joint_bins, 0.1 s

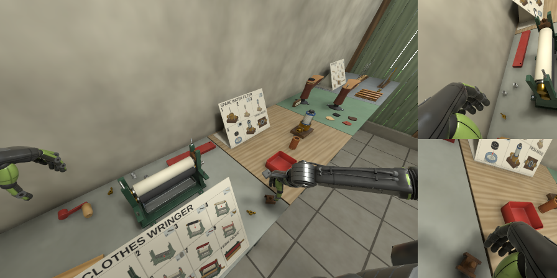R joints 95 81 -128 120 41 -53 81, 375 -384 86, -16 6 -99, 92 -36 -17, 59, tips 15 10 124, 21 84 125, 4 83 125, -13 83 122, -28 85 109. L joints 109 84 -94 115 93 -66 8, 435 341 337, 0 0 -100, -91 42 0, 70, tips 15 -4 124, 21 -89 125, 4 -89 125, -13 -90 122, -28 -91 108. Torso joints 473. Base. Head -14 40. Camera 105 -21 670, 75 -19 -64, -25 -97 0

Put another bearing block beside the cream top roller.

112 125 137 124 121 132 133 156 128 128 128 128 128 128 128 128 128 128 128 128 128 128 128 128 128 128 128 128 127 128 187 128 128 128 128 128 128 128 128 128 128 128 128 128 128 128 127 128 128 128 128 128
